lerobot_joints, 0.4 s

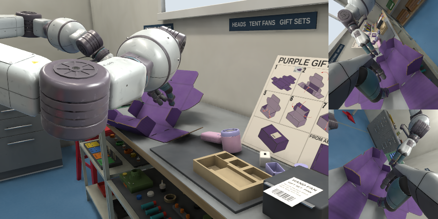R joints 93 50 -61 99 98 -62 -76, 773 -152 116, 44 12 -89, -27 96 0, 30, tips 21 33 153, 30 83 154, 6 83 154. L joints 126 48 -106 119 58 -41 4, 713 64 118, 44 13 -89, -28 96 0, 29, tips 21 -33 153, 30 -83 154, 6 -83 154. Torso joints 394. Base. Camera 283 -1086 368, 44 86 -26, 88 -47 -6
{"right_j1.pos": 93.0, "right_j2.pos": 49.9, "right_j3.pos": -60.8, "right_j4.pos": 98.8, "right_j5.pos": 98.4, "right_j6.pos": -62.1, "right_j7.pos": -76.0, "right_grip.pos": 25, "right_thumb_x.pos": 21.0, "right_thumb_y.pos": 32.6, "right_thumb_z.pos": 153.3, "right_index_x.pos": 29.6, "right_index_y.pos": 83.0, "right_index_z.pos": 154.3, "right_middle_x.pos": 5.8, "right_middle_y.pos": 83.3, "right_middle_z.pos": 154.2, "left_j1.pos": 126.2, "left_j2.pos": 48.3, "left_j3.pos": -106.1, "left_j4.pos": 119.0, "left_j5.pos": 57.5, "left_j6.pos": -40.9, "left_j7.pos": 3.8, "left_grip.pos": 25, "left_thumb_x.pos": 21.4, "left_thumb_y.pos": -33.2, "left_thumb_z.pos": 152.7, "left_index_x.pos": 30.0, "left_index_y.pos": -82.8, "left_index_z.pos": 154.1, "left_middle_x.pos": 5.6, "left_middle_y.pos": -83.3, "left_middle_z.pos": 154.2, "t1.pos": 394.3, "forward.pos": 0.0, "left.pos": 0.0, "turn_left.pos": 0.0}

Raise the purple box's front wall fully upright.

{"right_j1.pos": 91.3, "right_j2.pos": 48.1, "right_j3.pos": -61.1, "right_j4.pos": 95.9, "right_j5.pos": 97.4, "right_j6.pos": -60.9, "right_j7.pos": -78.3, "right_grip.pos": 25, "right_thumb_x.pos": 21.3, "right_thumb_y.pos": 33.3, "right_thumb_z.pos": 152.9, "right_index_x.pos": 29.6, "right_index_y.pos": 83.5, "right_index_z.pos": 154.4, "right_middle_x.pos": 5.8, "right_middle_y.pos": 83.6, "right_middle_z.pos": 154.4, "left_j1.pos": 123.4, "left_j2.pos": 47.6, "left_j3.pos": -106.7, "left_j4.pos": 116.4, "left_j5.pos": 55.3, "left_j6.pos": -38.8, "left_j7.pos": 3.3, "left_grip.pos": 25, "left_thumb_x.pos": 21.7, "left_thumb_y.pos": -33.5, "left_thumb_z.pos": 152.7, "left_index_x.pos": 30.0, "left_index_y.pos": -83.0, "left_index_z.pos": 154.1, "left_middle_x.pos": 5.5, "left_middle_y.pos": -82.8, "left_middle_z.pos": 154.2, "t1.pos": 393.4, "forward.pos": -0.2, "left.pos": -0.1, "turn_left.pos": 0.0}
